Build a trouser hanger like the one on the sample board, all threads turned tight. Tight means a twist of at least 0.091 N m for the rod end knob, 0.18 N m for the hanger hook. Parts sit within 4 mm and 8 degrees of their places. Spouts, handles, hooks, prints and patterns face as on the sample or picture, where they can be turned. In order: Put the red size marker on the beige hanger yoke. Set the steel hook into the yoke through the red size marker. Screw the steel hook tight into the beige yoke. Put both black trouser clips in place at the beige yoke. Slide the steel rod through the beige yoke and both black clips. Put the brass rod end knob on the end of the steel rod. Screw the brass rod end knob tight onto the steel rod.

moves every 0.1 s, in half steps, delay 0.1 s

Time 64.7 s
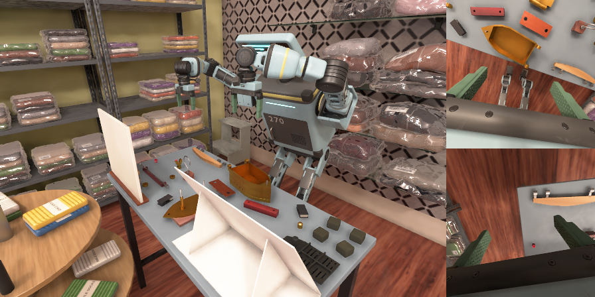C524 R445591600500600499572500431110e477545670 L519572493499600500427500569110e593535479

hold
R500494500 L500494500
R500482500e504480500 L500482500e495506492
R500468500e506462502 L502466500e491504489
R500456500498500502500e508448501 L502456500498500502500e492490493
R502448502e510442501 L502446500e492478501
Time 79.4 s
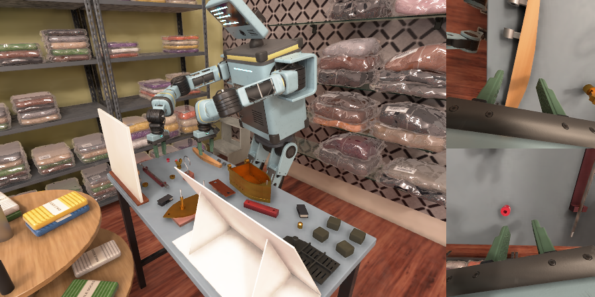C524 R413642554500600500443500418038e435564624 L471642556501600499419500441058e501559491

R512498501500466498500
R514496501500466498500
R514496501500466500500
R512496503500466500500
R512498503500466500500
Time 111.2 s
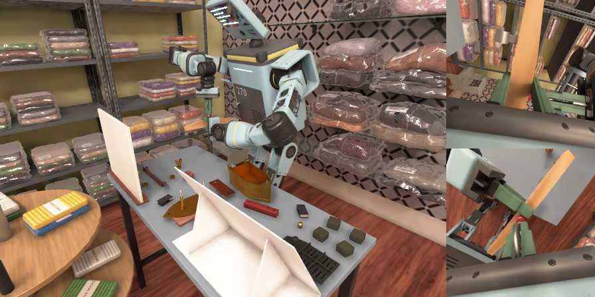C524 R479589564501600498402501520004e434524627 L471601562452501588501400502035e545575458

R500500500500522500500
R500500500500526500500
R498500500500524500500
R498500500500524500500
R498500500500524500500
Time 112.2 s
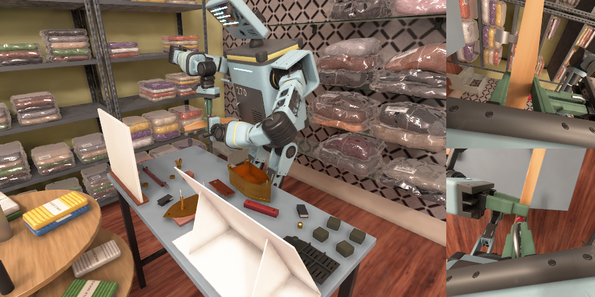C524 R479589563501600498418502558004e434523627 L471601562452501588501400502035e545575458

R498500500500524500500
R500500500500500500500 L500500500500500500500
hold
R500500500500494500500
hold
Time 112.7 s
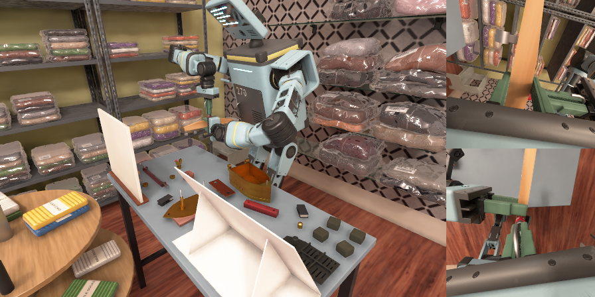C524 R479589563501600498424502565004e435522627 L471601562452501588500400502035e545575458

hold
R500500500500514500500
R500500500500530500500
R500500500500534500500
R500500500500532500500
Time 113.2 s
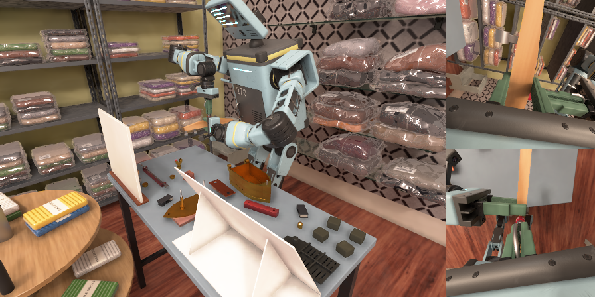C524 R479589563501600498431502573004e435522627 L471601562453501588500400502035e545575458

R500498500500526500500
R500498500500520500500
R500500500500514500500
R500500500500508500500
R500500500500506500500
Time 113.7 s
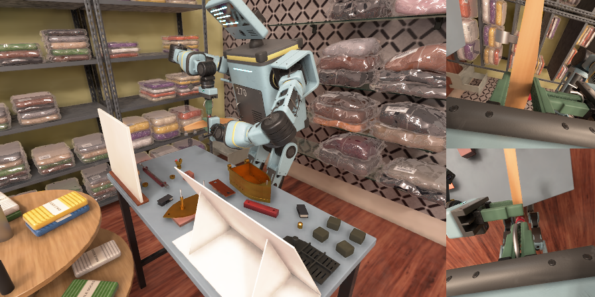C524 R479589563501600498448502585004e435521627 L471601562453501588500400502035e544575458

hold
hold
R498500500500502500526 L500498500500496500500
hold
hold
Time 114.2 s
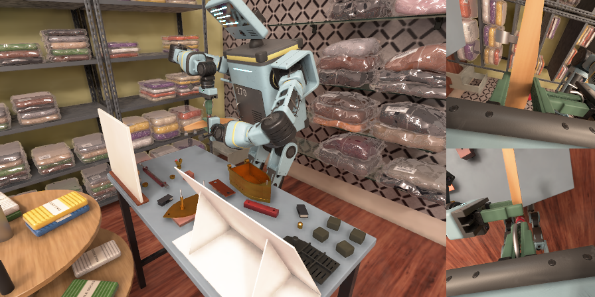C524 R479589563501600498449502586005e435521627 L471601562453501588500400502035e545575458

L500500498
R502494500
R502464500
R500432500
R500414502
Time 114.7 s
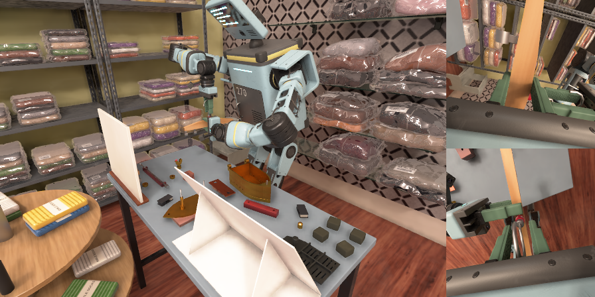C524 R479586563501600498450502586030e435519627 L471601562452502588500400502035e546576458

R500408502
R498408502e517452517
R493412508 L498496500
R482430525 L492476497503492490500
R467450544 L484456493503482480500
